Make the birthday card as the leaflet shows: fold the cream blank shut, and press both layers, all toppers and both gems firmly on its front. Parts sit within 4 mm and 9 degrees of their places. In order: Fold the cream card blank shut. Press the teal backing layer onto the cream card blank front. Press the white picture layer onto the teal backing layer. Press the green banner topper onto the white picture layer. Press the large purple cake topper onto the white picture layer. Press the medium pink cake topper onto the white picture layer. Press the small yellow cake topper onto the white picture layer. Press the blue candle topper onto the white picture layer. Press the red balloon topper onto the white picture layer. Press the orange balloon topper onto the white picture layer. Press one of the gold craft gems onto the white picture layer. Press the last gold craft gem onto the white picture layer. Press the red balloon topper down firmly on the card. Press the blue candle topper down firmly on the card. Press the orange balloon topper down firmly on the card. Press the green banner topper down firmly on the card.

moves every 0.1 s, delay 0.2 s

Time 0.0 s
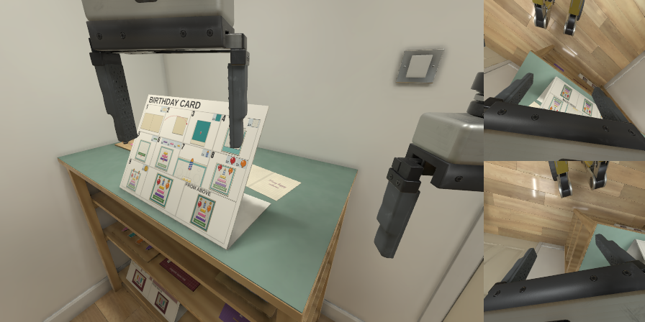C523 R550543281500600500401500515110e611501245 L483519297500600500401500516110e419482270 E509524

hold
R500498500 L500498500
R500494500e500494500 L500494500e500494500
R500488500e500487500 L500488500e500487500
R500482500e500481500 L500482500e500481500
R500478500e500479500 L500478500e500479500
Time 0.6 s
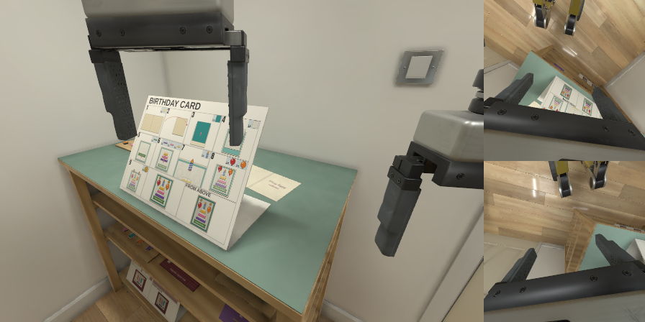C523 R550543281500600500401500515110e611502245 L483519297500600500401500516110e419483270 E509524

R500473500e499477500 L500473500e501478500
R500475500e499478500 L500475500e501478500
R500477500e500478500 L500477500e501478500
R500479500e500479500 L500479500e500478500
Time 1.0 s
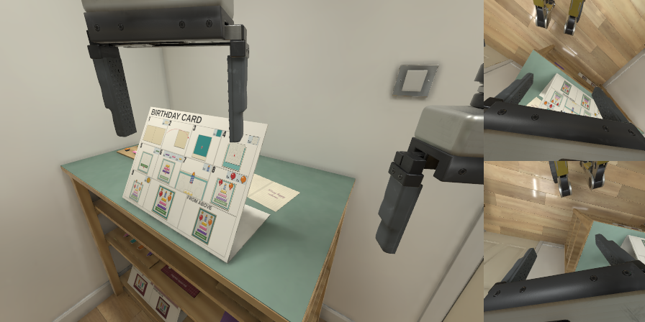C523 R550541281500600500401500515110e611501245 L483517297500600500401500515110e419482270 E509524

R500479500e500479500 L500479500e500479500
R500480500e500480500 L500480500e500480500
R500480500e500480500 L500480500e500480500
R500481500e500480500 L500481500e500480500
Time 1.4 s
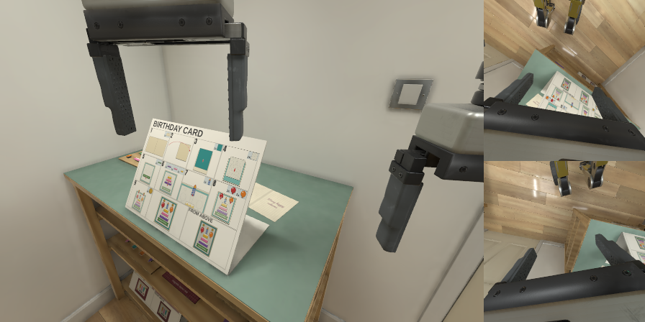C523 R550541281500600500401500515110e611501245 L483517297500600500401500515110e419482270 E509524

R500480500e500480500 L500480500e500480500
R500480500e500480500 L500480500e500480500
R500480500e500480500 L500480500e500480500
R500480500e500480500 L500480500e500480500
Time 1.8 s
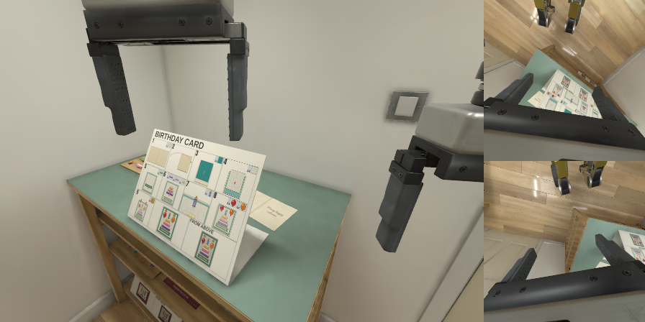C523 R550541281500600500401500515110e611502245 L483517297500600500401500515110e419483270 E509524

R500481500e500480500 L500480500e500480500
R500481500e500480500 L500481500e500480500
R500481500e500480500 L500482500e500480500
R500484500e501481500 L500484500e499480501
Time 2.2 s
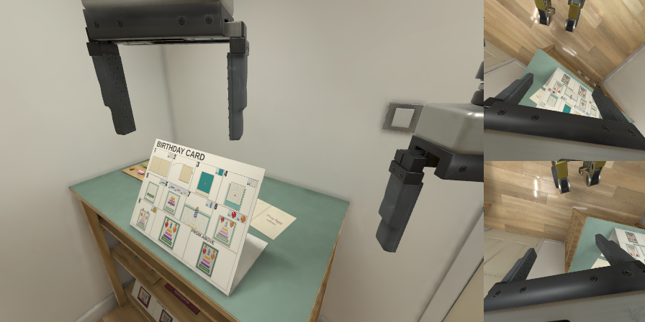C523 R550541281500600500401500515110e611500245 L483517297500600500401500516110e419482270 E509524

R500489500e501485500 L500489500e498484501
R500495500 L500495500e499492501
hold
hold
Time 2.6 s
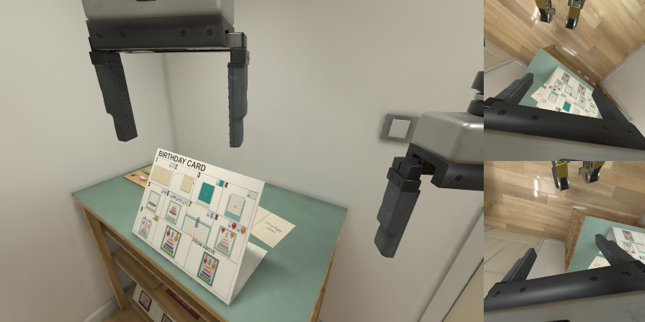C523 R550543281500600500401500515110e611501245 L483520297500600500401500515110e419482270 E509523

hold
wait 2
B500500504
B500500511
B500500520
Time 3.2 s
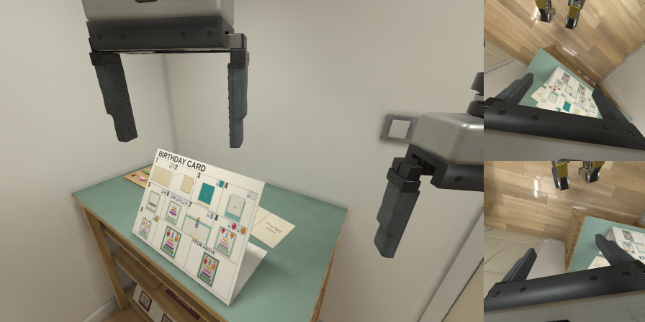C523 R550543281500600500401500515110e611501245 L483519297500600500401500515110e419482270 E509524

B500500529
B500500538
L499500500 B500500545
B500500552
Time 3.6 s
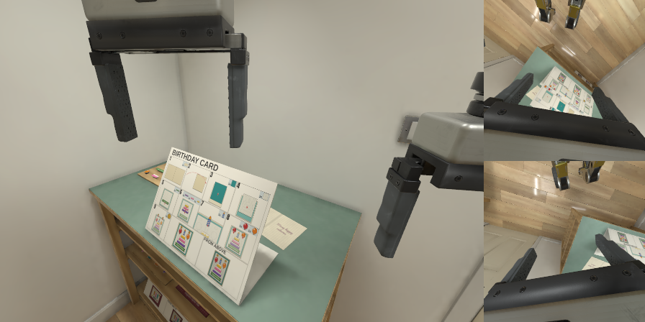C523 R550543281500600500401500515110e611501245 L483519297500600500401500515110e419482270 E509524

R499500500 B500500559
B500500565
B500500570
B500500575
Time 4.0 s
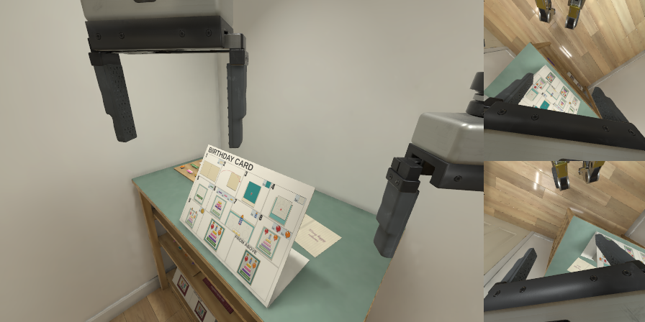C523 R550543281500600500401500515110e612501242 L483519297500600500401500515110e420482272 E509524

B500500579
B500500581
B500500582
B500500583
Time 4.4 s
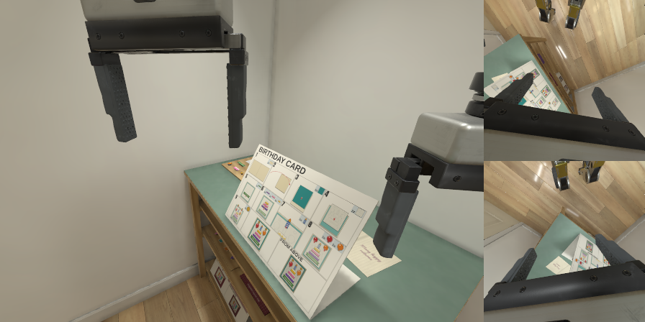C523 R550543281500600500401500515110e611501245 L483519297500600500401500515110e419482270 E509524

R500500501 B500500584
B500500582
B500500580
B500500577
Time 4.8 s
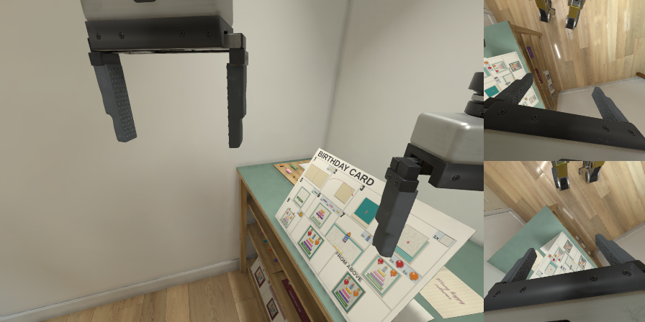C523 R550543281500600500401500515110e611501246 L483519297500600500401500515110e419482270 E509524

B500500573
B500500568
R500500499 B500500562
B500500556
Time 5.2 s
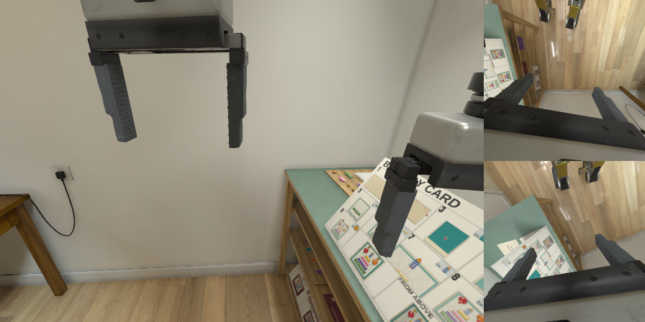C523 R550543281500600500401500515110e611501246 L483519297500600500401500515110e419482270 E509524

B500500549
B500500542
B500500533
R501500500 B500500525
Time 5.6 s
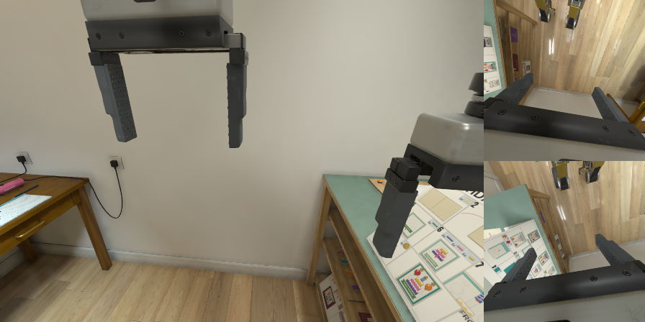C523 R549543281500600500401500515110e611501246 L483519297500600500401500515110e419482270 E509524

B500500516
R501500499 L501500500 B500500508
B504500502
B511500500
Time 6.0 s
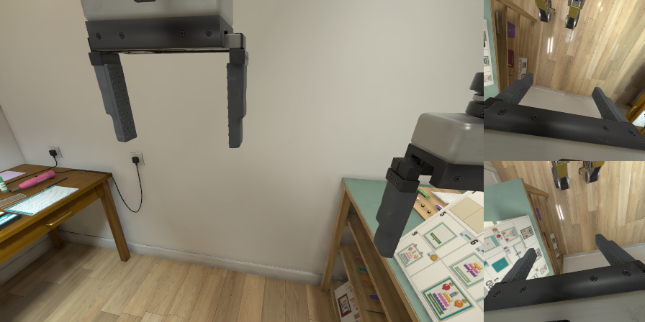C523 R550543281500600500401500515110e611501245 L483519297500600500401500515110e419482270 E509524

B521500499
B531500500
B541500500
B548500500
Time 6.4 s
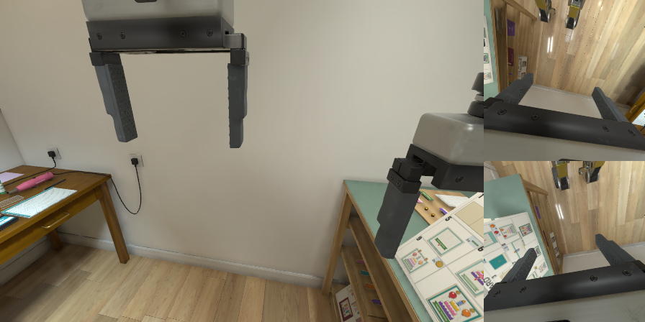C523 R550543281500600500401500515110e611501246 L483519297500600500401500515110e419482271 E509523

B555500500
R500500501 B560500501
B565500501
B568500500
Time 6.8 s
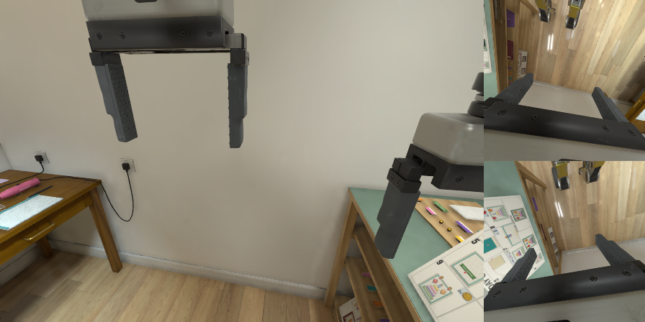C523 R550543281500600500401500515110e611501246 L483519297500600500401500515110e419482270 E509523

B570500500
B570500500
B568500500
R500500500 B566500500
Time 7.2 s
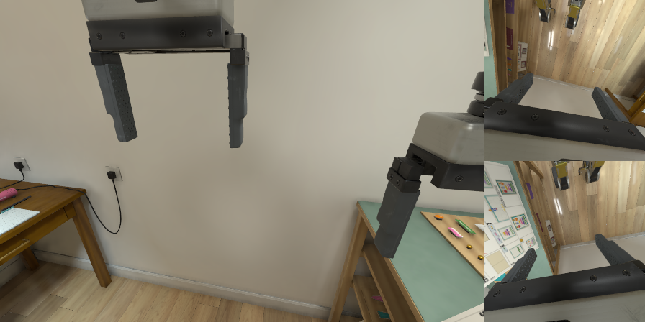C523 R550543281500600500401500515110e611501245 L483519297500600500401500515110e419482270 E509524

B562500500
B558500500
B551500500
B544500500
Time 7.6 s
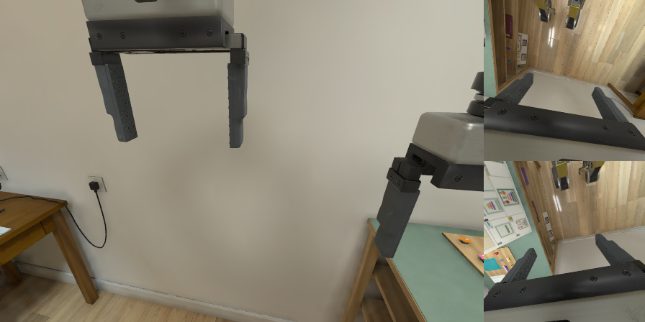C523 R550543281500600500401500515110e611501242 L483519297500600500401500515110e418482267 E509524

B535500500
B526500500
B517500500
hold
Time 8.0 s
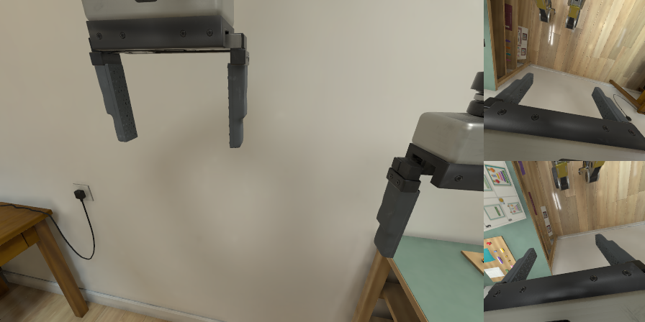C523 R550543281500600500401500515110e611501245 L483519297500600500401500515110e419482270 E509524

B501500498
B499500492
B500500485
B501500479
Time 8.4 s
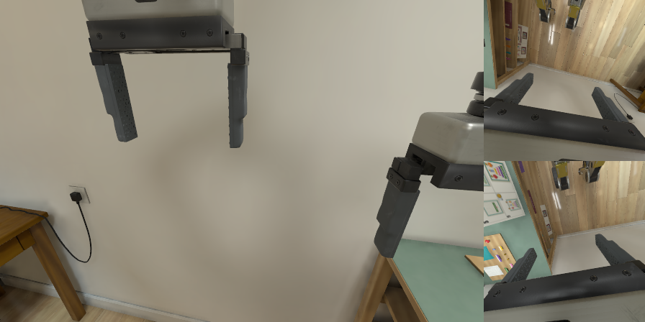C523 R550543281500600500401500515110e611501246 L483519297500600500401500516110e419482270 E509524

B501500473
B501500467
B500500461
R501500500 L501500500 B500500455
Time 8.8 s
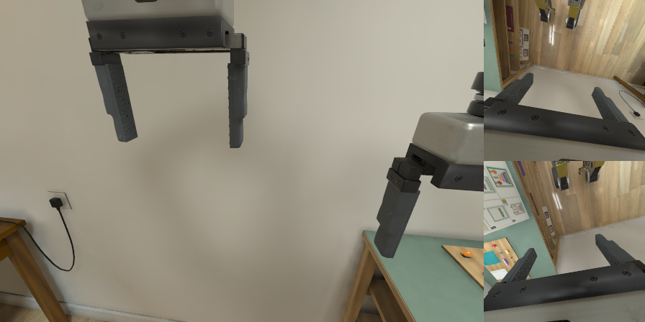C523 R550543281500600500401500515110e611501247 L483519297500600500401500515110e418482269 E509524

B500500449
B500500444
B500500440
R500500499 B500500436
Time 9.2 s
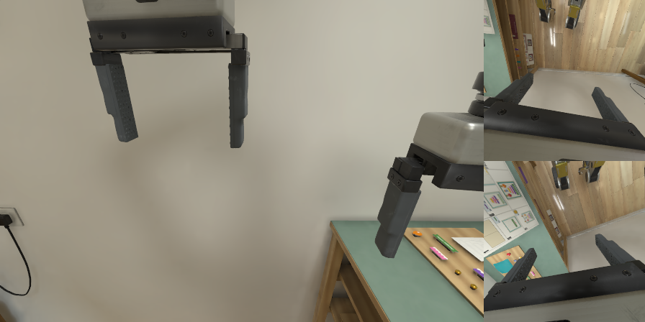C523 R550543281500600500401500515110e611501248 L484519297500600500401500515110e418482268 E509524

B500500431
L501500500 B500500427
B500500424
B500500421
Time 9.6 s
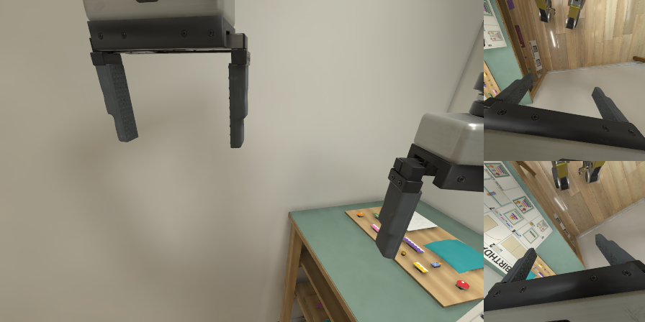C523 R550543281500600500401500515110e611501245 L484519297500600500401500515110e419482270 E509524

B500500419
B500500417
B500500415
B500500414
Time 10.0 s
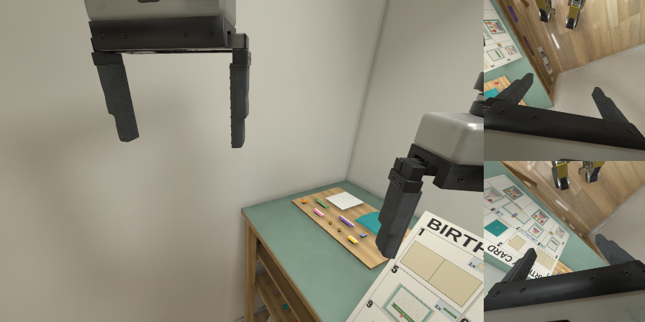C523 R550543281500600500401500515110e611501245 L484519297500600500401500515110e419482270 E509524

B500500413
B500500413
B500500414
B500500415
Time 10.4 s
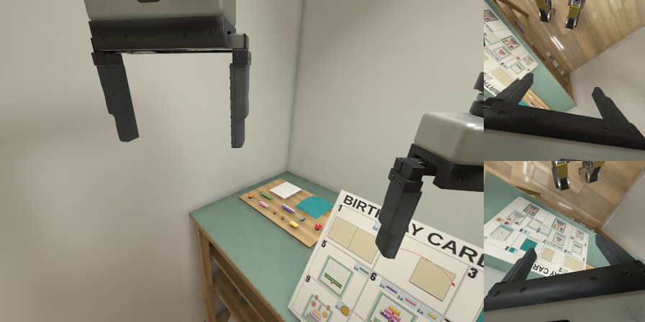C523 R550543281500600500401500515110e611501245 L484519297500600500401500515110e419482270 E509524

B500500416
B500500418
B500500420
B500500423
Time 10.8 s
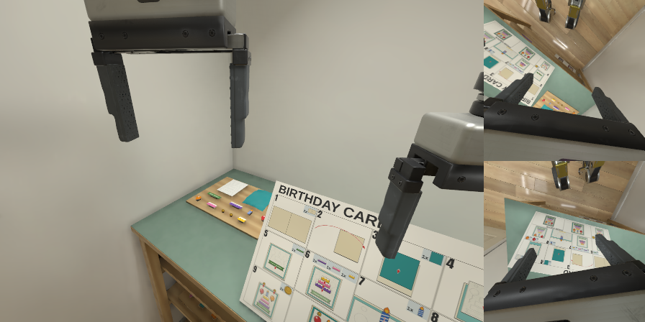C523 R550543281500600500401500515110e610501248 L484519297500600500401500515110e417482268 E509524

B500500426
B500500429
B500500433
B500500438
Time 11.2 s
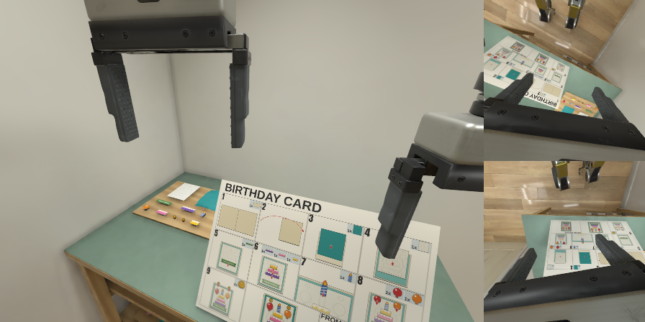C523 R550543281500600500401500515110e611501248 L484519297500600500401500515110e418482268 E509524

B500500442
B500500447
B500500453
L499500500 B500500459
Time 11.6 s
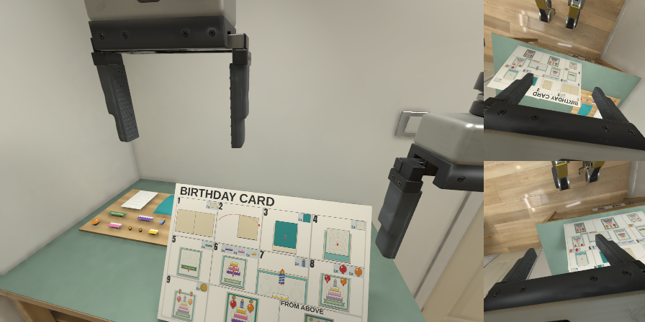C523 R550543281500600500401500515110e611501245 L484519297500600500401500515110e419482270 E509524

B500500464
B500500470
B500500476
B500500482
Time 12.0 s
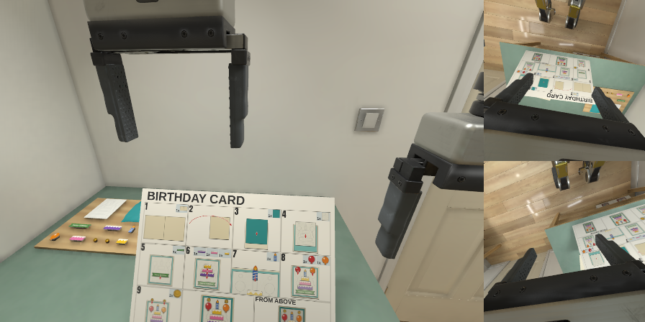C523 R550543281500600500401500515110e611501245 L484519297500600500401500515110e419482270 E509524

R499500501 L499500500 B500500489
B500500495
hold
hold
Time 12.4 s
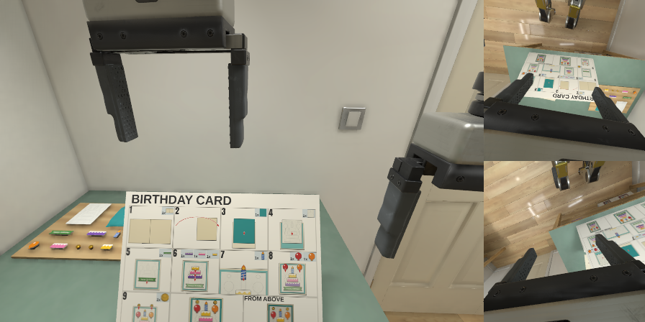C523 R550543281500600500401500515110e611501245 L483519297500600500401500515110e419482270 E509524

hold
E507506
E528525
E556550
E576567
E575567
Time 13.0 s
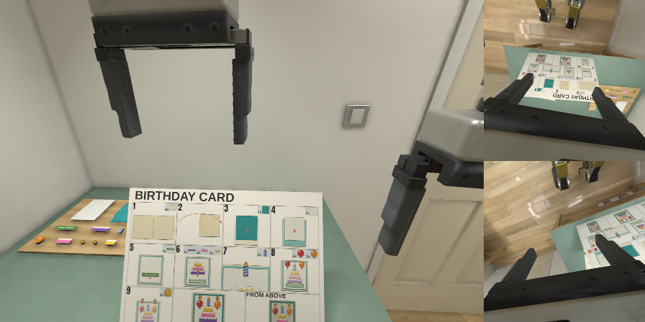C528 R555541276500600500403500524110e613499235 L490517298500600500403500525110e423480278 E515528

E553547
hold
hold
hold
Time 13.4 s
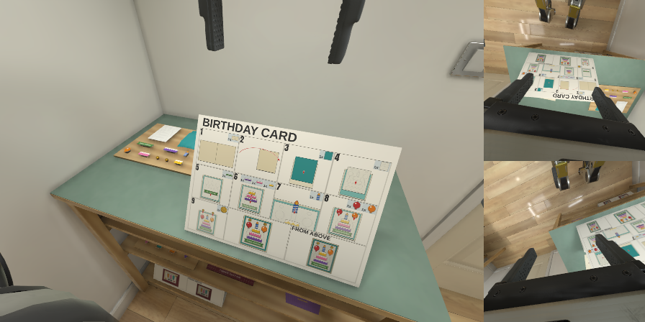C541 R567535262500600500413500548110e612493207 L510511300500600500413500549110e440474297 E530542

hold
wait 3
L501500501
L503501502501501499500
L506503504502503497500
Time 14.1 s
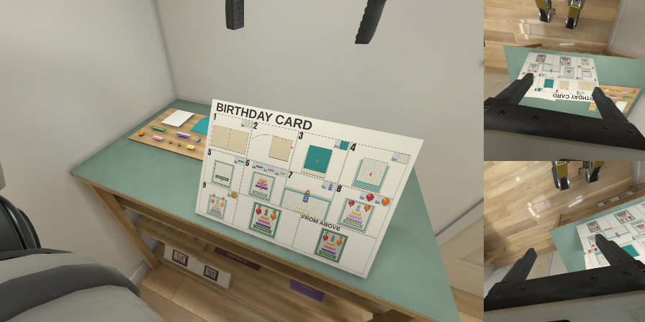C542 R567534261500600500413500550110e612492206 L511511300500600500413500550110e441474298 E530542

L510504507503504495500
L513504510504505493500
L517505512505507491500e500508510
L521505514506508490500e500511513
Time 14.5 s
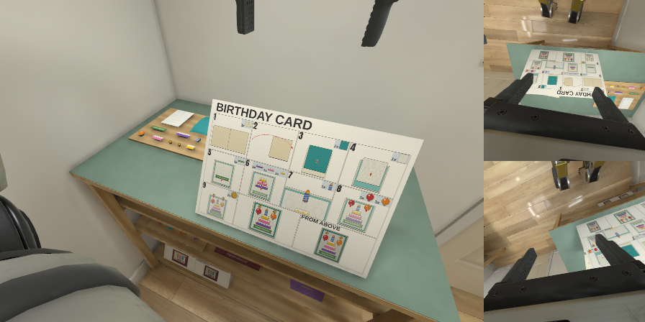C542 R567534261500600500413500550110e612492206 L516512303509600505417504556110e441475299 E530542

L524504516508510488500e500511513
L528503518510511486500e499512513
L530500518511512484500e499514514
L533497519512514482500e499516515
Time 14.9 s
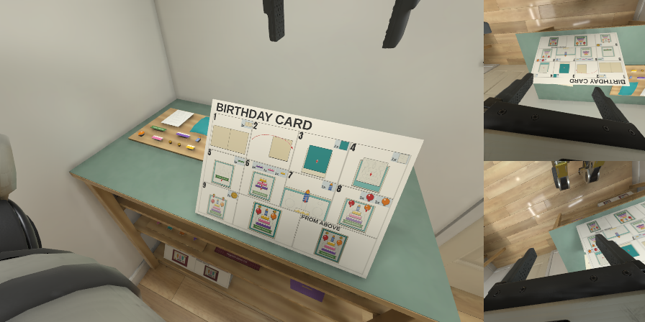C542 R567534261500600500413500550110e612492206 L525514309525596513426510567110e442479305 E530542

L535493519514516481500e498518516
L536488519517516479500e498520516
L536483517519517478500e497521516
L534477515521518476500e496523516
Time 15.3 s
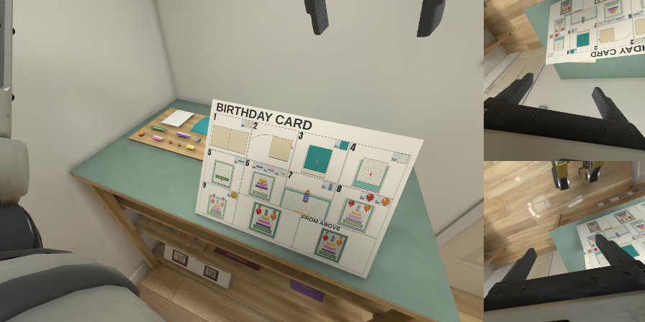C542 R567534261500600500413500550110e612492206 L540511317554581523446512584110e441487312 E530542

L531470513523518475500e495525516
L526464511525517474500e494527515
L520459507528516473500e493528514
L513455504530515472500e492529512
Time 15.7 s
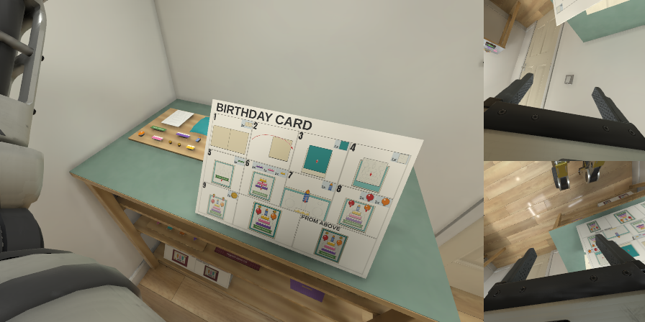C542 R567534261500600500413500550110e612492206 L553499323584548527472496596110e440497318 E530542

L504453500532513472500e491530511
L494454496533511472500e490531509
L485457492534510472500e488531507
L478462487535509474500e487530505
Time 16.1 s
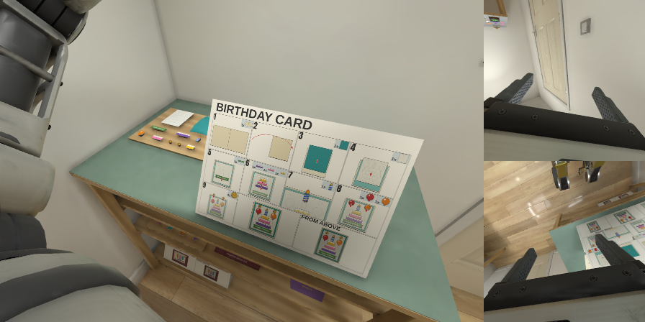C542 R567534261500600500413500550110e612492206 L555479323598499519482460590110e436509323 E530542

L472470482536508476500e486529503
L468481478536507477500e484530501
L466493474537507480500e485529499
L466506468540507484500e485530498
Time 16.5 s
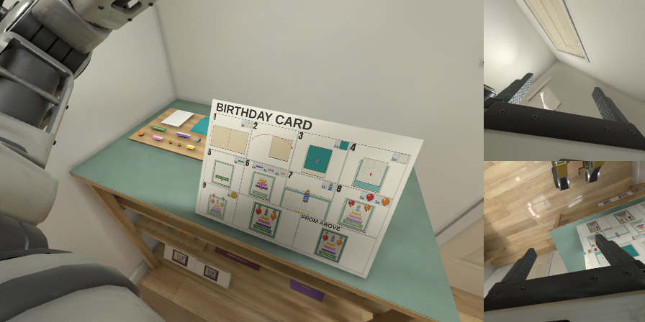C542 R567534261500600500413500550110e612492206 L544466317592460497470427562110e430521324 E530542

L467516468540505487500e483527496
Re500499500 L471531467540505492500e483523494
Re500500499 L475544469540505496500e483521492
L478555472540505500500e483520491
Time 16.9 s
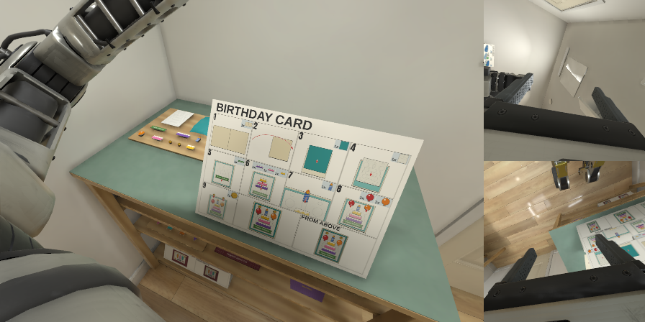C542 R567534261500600500413500550110e612492206 L531473303582456463459410515110e422532322 E530542

L480564477539505504500e483517490
L481571484538505508500e482514489
L481575492537504512500e484511489
L479578499536504515500e485509489
